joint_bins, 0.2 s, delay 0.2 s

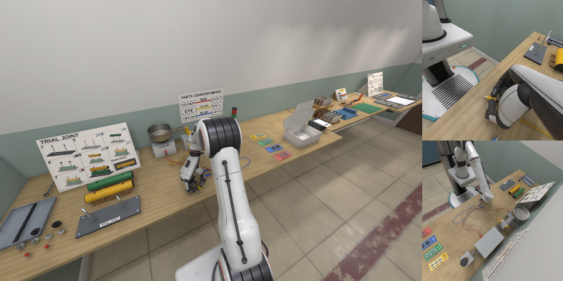R joints 10 33 98 -132 -97 92, 478 -29 0, -31 -22 -92, -30 94 -13, 0, tips 24 51 154, 26 79 156, 9 62 96, -14 57 86, -30 57 77. Torso joints 426. Base. Camera 20 118 707, 71 -35 -60, -44 -90 0

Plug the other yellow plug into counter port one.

130 122 129 132 125 132 1 128 128 128 128 128 128 128 128 127 127 128 127 128 129 127 128 128 128 128
